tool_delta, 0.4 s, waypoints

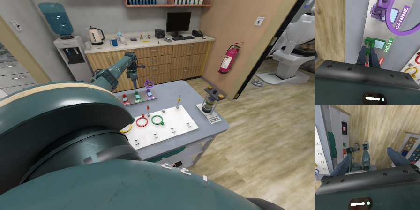R 388 186 -22, 0 100 0, 69 0 -72, 110. L -172 451 685, 0 100 0, 33 0 -94, 12. Base. Head 46 44. Camera 545, 0 69 72, 100 0 0

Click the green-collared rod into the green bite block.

R501498500500500500500 L499504525497497501488 B500500500
